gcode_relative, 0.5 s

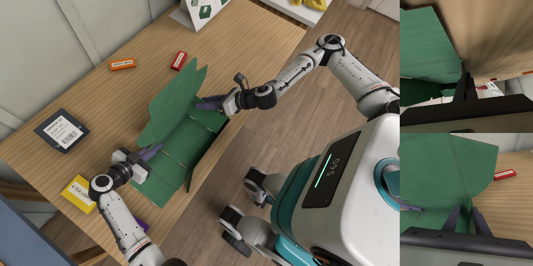R 549 -92 76, 74 22 -64, 3 -96 -29, 39. L 583 140 23, 3 -85 -53, 100 3 0, 2. Base. Camera 353 276 743, 17 -36 -92, -79 -60 9

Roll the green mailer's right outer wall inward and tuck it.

T1 G91 G1 X0.0 Y-8.4 Z-20.4 A-13.8 B-3.3 C-0.1 S18.5
T2 G91 G1 X0.0 Y0.0 Z0.0 A0.0 B0.0 C0.0 S0.0
